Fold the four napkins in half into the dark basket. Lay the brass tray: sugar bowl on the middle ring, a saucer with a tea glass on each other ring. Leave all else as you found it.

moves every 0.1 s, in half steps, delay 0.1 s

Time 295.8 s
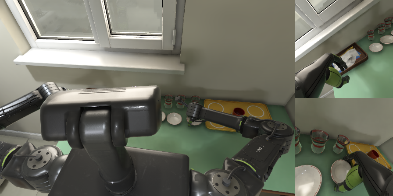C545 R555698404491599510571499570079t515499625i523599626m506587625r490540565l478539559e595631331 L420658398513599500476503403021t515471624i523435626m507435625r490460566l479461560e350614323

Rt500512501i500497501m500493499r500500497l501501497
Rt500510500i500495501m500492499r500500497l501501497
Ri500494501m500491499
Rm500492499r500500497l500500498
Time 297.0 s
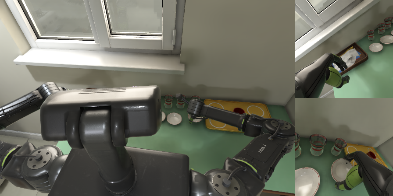C545 R555692404491599511571499570072t515504625i524597627m506585625r490541557l479541551e596628330 L420658398513599500476503403021t515471624i523435626m507435625r490460566l479461560e350614323

hold
R501496498t500512500r500502499
hold
hold
R512490495501502498500
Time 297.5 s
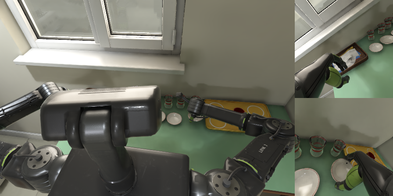C545 R555691404491599510571499570072t515503625i523597627m506584625r490543556l478542551e597627330 L420658398513599500476503403021t515471624i523435626m507435625r490460566l479461560e350614323

R527480494
R539472495500504500500
R548468494
R556466494500504500500
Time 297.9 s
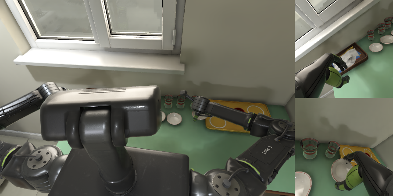C545 R562687404492599511573499569072t515503625i523597627m506584625r490543556l478542550e599626327 L420658398513599500476503403021t515471624i523435626m507435625r490460566l479461560e350614323

R562468493500504500500
R571476495500506500500
R578484499500506500500
R585490503502506501500
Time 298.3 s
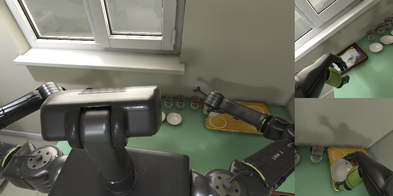C545 R576681403492599511575499566072t515503625i523597627m506584625r490543556l478542550e604622320 L420658398513599500476503403021t515471624i523435626m507435625r490460566l479461560e350614323

R588492506502506501500
R593494510500506500500
R597494514500506500500
R599494515501506498500
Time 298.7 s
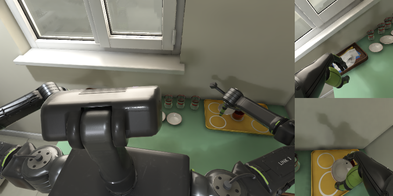C545 R596680405492599511578499563072t515503625i523597627m506584625r490543556l478542550e608621313 L420658398513599500476503403021t515471624i523435626m507435625r490460566l479461560e350614323

R599494515501506498500
R595498517500506500500
R593500518500508500500e494496516
R592506520501508498500
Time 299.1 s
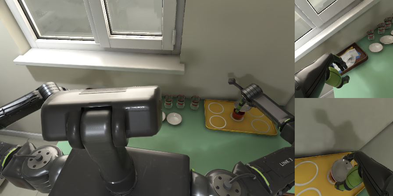C545 R617680409492599511581500559072t515503625i523597627m506584625r490543556l478542550e608620312 L420658398512599500476503403021t515471624i523435626m507435625r490460566l479461560e350614323

R590510518501506498500
R576514516501506498500
R562516514501506498500
R543522511501504498500
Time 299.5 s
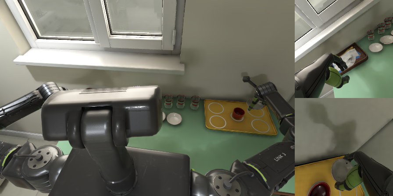C545 R636683413493599512583499555072t515503625i523597627m506584625r490543556l478542550e605621318 L420658398512599500476503403021t515471624i523435626m507435625r490460566l479461560e350614323

R528528511
R517532507
R510530504
R504518501
